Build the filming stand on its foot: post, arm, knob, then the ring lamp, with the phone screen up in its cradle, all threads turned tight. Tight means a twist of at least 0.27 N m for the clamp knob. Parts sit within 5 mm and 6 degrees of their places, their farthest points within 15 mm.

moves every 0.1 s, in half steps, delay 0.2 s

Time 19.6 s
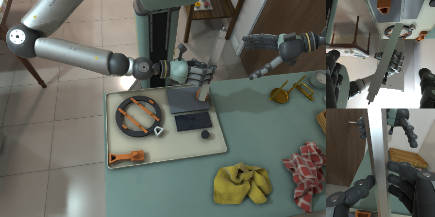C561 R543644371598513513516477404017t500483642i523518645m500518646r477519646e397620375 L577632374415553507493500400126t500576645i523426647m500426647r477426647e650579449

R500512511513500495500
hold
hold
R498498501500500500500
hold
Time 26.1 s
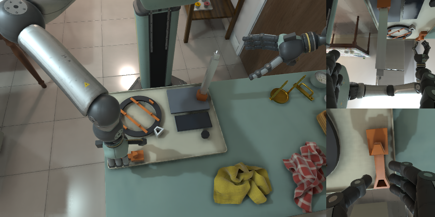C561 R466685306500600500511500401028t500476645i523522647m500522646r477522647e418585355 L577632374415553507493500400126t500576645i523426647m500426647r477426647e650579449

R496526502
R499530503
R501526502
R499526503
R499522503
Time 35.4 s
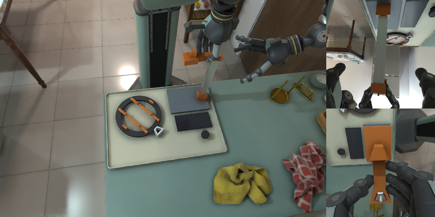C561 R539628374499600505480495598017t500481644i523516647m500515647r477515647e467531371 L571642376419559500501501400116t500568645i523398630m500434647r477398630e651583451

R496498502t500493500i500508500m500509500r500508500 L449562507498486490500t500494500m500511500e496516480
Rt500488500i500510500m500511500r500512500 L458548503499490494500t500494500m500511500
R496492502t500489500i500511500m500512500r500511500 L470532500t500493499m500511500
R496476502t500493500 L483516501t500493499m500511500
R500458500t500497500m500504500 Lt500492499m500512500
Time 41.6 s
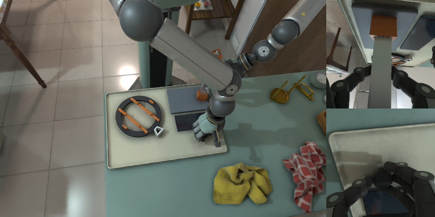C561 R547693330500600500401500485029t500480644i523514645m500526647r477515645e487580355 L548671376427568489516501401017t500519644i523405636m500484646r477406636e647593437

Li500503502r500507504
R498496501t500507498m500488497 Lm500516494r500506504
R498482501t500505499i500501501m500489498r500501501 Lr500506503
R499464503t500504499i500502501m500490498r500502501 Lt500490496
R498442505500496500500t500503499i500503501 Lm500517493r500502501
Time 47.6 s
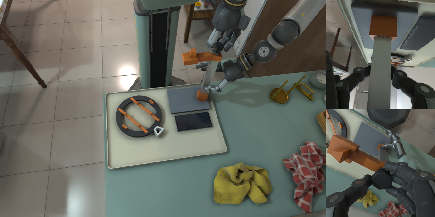C561 R546619374501600500581499559029t500478645i523515646m500525647r477515646e471531371 L548671375427568489516501401016t500518644i523413642m500484646r477422645e647593437

R498498505500610500500m500488498e504500498
R498498505500612500500m500491498r500501500
R498498505500602500500t500505499e504504498
R497498503500562500500t500504499i500501500m500492498r500502500
R497498503500524500500t500503499
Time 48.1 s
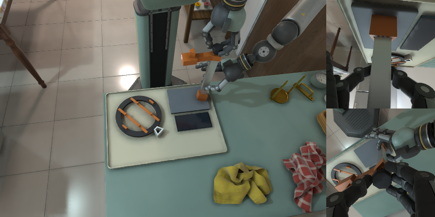C561 R546620375500600501592500460029t500478645i523515645m500525647r477516646e471533370 L548671375427568489516501401016t500518644i523413642m500484646r477422645e647593437

Rt500503499i500502500m500493498
Rr500501500
Rt500503499i500501500m500494498
R497498503500498500500t500501500i500499500m500498500e502494506
R497498503500496500500t500499500i500499500m500501500
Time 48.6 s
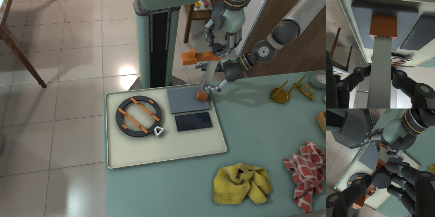C561 R546620375500600501577500436030t500477645i523517646m500524647r477517646e471532371 L547671375427568489516501401016t500518644i523413642m500484646r477422645e647593437

R496500502498490501500i500501500
R496500502498482501500t500499500m500501500r500501500
R496498502499466498500t500499500i500502500m500501500r500502500
R496498502499448498500t500497500i500503500m500503500r500504500
R496498500500424500500t500494499i500509500m500507499r500508500e500486515
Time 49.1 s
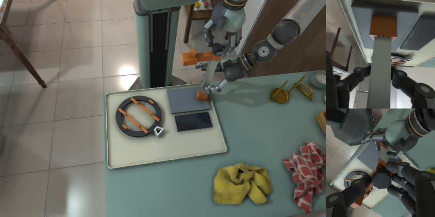C561 R546620376500600500584500445033t500476645i523518646m500526647r477518646e472531372 L548671375427568489516501401016t500518644i523413642m500484646r477422645e647593437

R497498499500406500500t500492500i500511501r500510501
R498498501499398498500t500494500m500503500r500509501e500480522
R498498501499394498500i500506501
R498498501499392498500m500498500
R496498502498394501500e503480523
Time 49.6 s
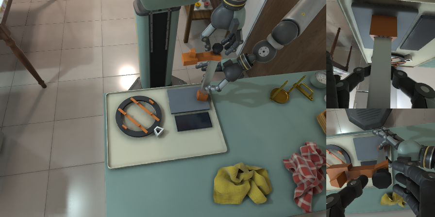C561 R546620375501600500597499523046t500469645i523528646m500533647r477528647e471527376 L548671375427568489516501401016t500518644i523413642m500484646r477422645e647594437

R496498502498394501500
R499498503500394500500e503480527
R498498501499394498500
R498498501499394498500
R496498502500394500500e507482525
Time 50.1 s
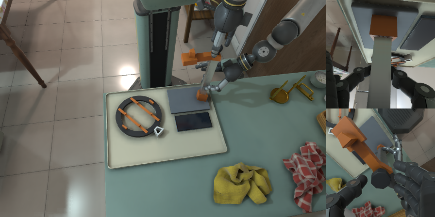C561 R546620375501600500534500594045t500468645i523530647m500531647r477530647e471521382 L548671375427568489516501401016t500518644i523413642m500484646r477422645e647594437

R497498503500394500500
R499498503497394499500
R499498503497394499500e508484529
R496498502500394500500
R496498502500394500500e505496511
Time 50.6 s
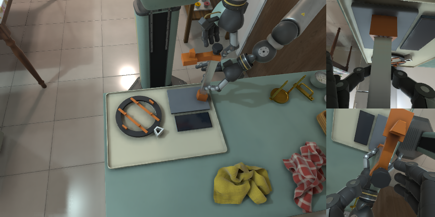C561 R546620375502600500438501579045t500468645i523530647m500531647r477530647e472516389 L548671375427568489516501401016t500518644i523413642m500484646r477422645e647593437

R497498503499394498500e501502497
R496498502499394498500e502500499
R496498502498394501500e503502497
R497498503498394501500
R497498503499394498500e502502499
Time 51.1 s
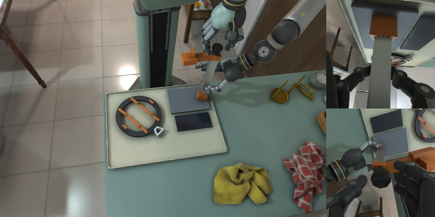C561 R546619375502600500400502491045t500468645i523530647m500531647r477530647e472514393 L547671375427568489516501401016t500518644i523413642m500484646r477422645e647593437

R496498502499392498500e499504494
R496498502500394500500e503502497
R496498502498394501500e505502496
R496498502497394499500
R496498502499402498500
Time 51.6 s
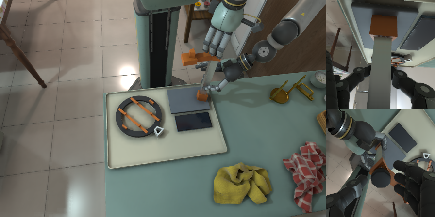C561 R546619375501600500454501411045t500468645i523530647m500531647r477530647e473514393 L547671375427568489516501401016t500518644i523413642m500484646r477422645e647593437

R497498503500438500500
R499498503500478500500
hold
hold
R496498502500502500500t500503500i500498500m500498500r500498500
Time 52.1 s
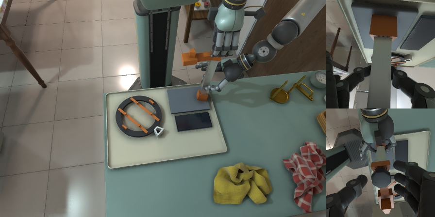C561 R546619375501600500510500401045t500468645i523530647m500531647r477530647e473513396 L548671375427568489516501401016t500518644i523413642m500484646r477422645e647593437

R496498502500504500500t500506500i500495500m500494500r500495500
R496498502500508500500m500491500
R496500502500512500500t500506500i500495500m500494500r500495500
R496500502499524498500t500506500i500495500m500494500r500495500
R497498503500542500500t500505500i500495500m500499500r500495500
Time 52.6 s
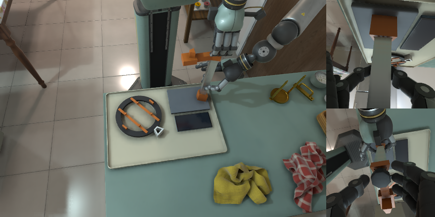C561 R546619375501600500506500400035t500473645i523526647m500525647r477526647e473513396 L548671375427568489516501401016t500518644i523413642m500484646r477422645e647593437

R497498503500570500500t500506498i500497499m500496499r500497499
R498498501500594500500t500518493i500492497m500489496r500492497
R498498501502606499500t500527487i500488495m500482494r500488495
R498498501502608499500t500523490i500490497m500484495r500490497
R496498502500608500500i500493498m500480494r500493498
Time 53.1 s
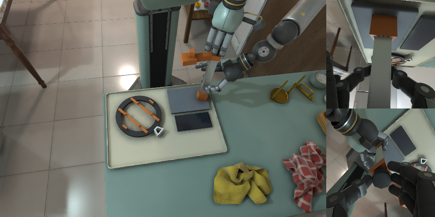C561 R546619375501600500447501415028t500479644i523518645m500525647r477518645e472516391 L547671375427568489516501401016t500518644i523413642m500484646r477422645e647593437

R494498502501606502500t500517493i500498500m500482495r500498500e501516478
R494498502503608501500t500514495i500501501m500484496r500500501
R496498502502608499500t500511496i500504502m500485497r500502501
R496498502500608500500t500509497i500504502m500487497r500503501
R494498502500608500500t500507498i500505502m500488497r500504501
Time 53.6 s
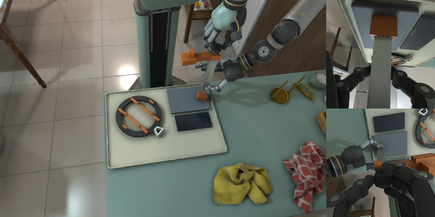C561 R546620375501600501400501500028t500481644i523511643m500526647r477512644e471521383 L547671376427568489516501401016t500518644i523413642m500484646r477422645e647593437

R497498503500608500500t500505498i500504501e500520478
R497498503502608499500t500504499m500489498r500504502
R497498503502608499500t500504499i500502501
R498498501500608500500t500506498i500501500m500487497r500501500
R498498501500608500500t500507498e506518482
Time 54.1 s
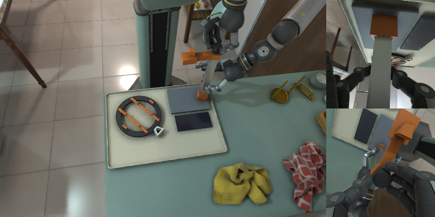C561 R546620375502600500447500585029t500479645i523516645m500525647r477517645e470527376 L548671376427568489516501401016t500518644i523413642m500484646r477422645e647593437

R498500501502606499500i500499500m500489497
R496500502502608499500m500488497e503516486
R496498502501608502500e503502501
R496500502501608502500
R497500503502608499500e503500501
